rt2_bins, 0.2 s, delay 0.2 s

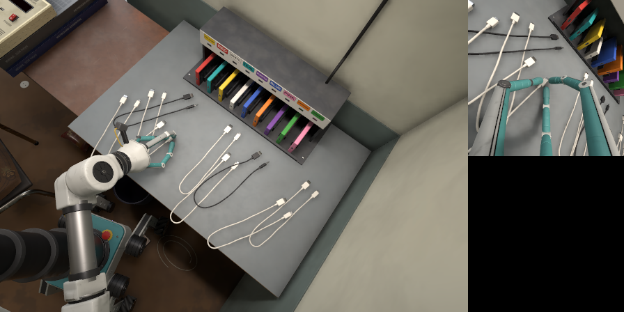R 434 -241 17, 69 -22 -70, -12 -98 19, 15, tips 0 -14 200, 12 7 199, -11 7 199. Base. Camera 180 -464 841, 32 3 -95, 33 -94 8

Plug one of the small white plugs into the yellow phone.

0 128 128 128 112 127 126 232 128 128 128 128 128 128 128 128 128 128 128 128
